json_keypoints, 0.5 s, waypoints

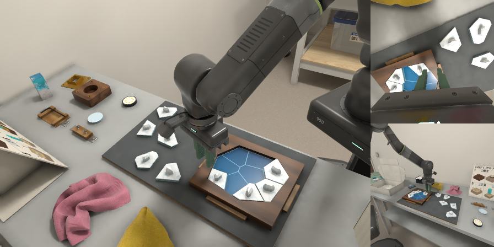R 583 -59 874, 0 0 -100, 18 -98 0, 25. Base. Camera 787 331 1386, -29 -68 -67, -88 47 -10
{"arm": {"points": [583.4, -59.1, 994.3, 579.0, -37.3, 874.3, 586.9, -81.7, 874.4]}, "base": [0.0, 0.0, 0.000]}

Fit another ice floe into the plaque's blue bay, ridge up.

{"arm": {"points": [636.1, -247.0, 993.9, 641.4, -221.6, 873.9, 630.5, -272.5, 873.9]}, "base": [-0.1, 0.2, 0.000]}
